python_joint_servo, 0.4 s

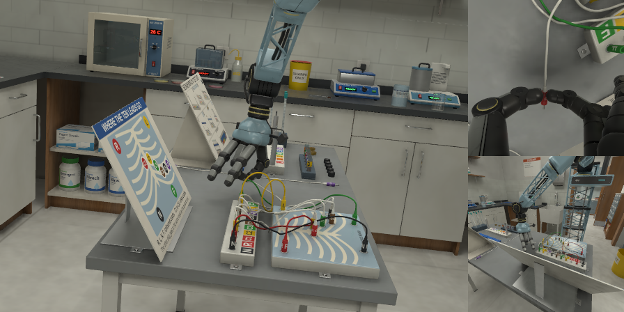R joints 7 90 -46 85 -88 -51 43, 621 -405 850, 9 8 -99, 73 67 12, 4, tips 0 -17 158, 30 117 163, 0 10 160, -30 116 164. Torso joints 832. Camera 908 1137 1298, -15 -96 -24, -99 13 9
arm.servo_j([0.122, 1.574, -0.805, 1.480, -1.532, -0.892, 0.750])
arm.gripper.move(0.004)
arm.move_thumb(0.000, -0.017, 0.158)
arm.move_index(0.030, 0.117, 0.163)
arm.move_middle(0.000, 0.010, 0.160)
arm.move_ring(-0.030, 0.116, 0.164)
torso.move(0.832)

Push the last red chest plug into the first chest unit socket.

arm.servo_j([0.118, 1.559, -0.811, 1.493, -1.545, -0.901, 0.755])
arm.gripper.move(0.000)
arm.move_thumb(0.000, -0.009, 0.154)
arm.move_index(0.030, 0.111, 0.167)
arm.move_middle(0.000, -0.001, 0.154)
arm.move_ring(-0.030, 0.111, 0.167)
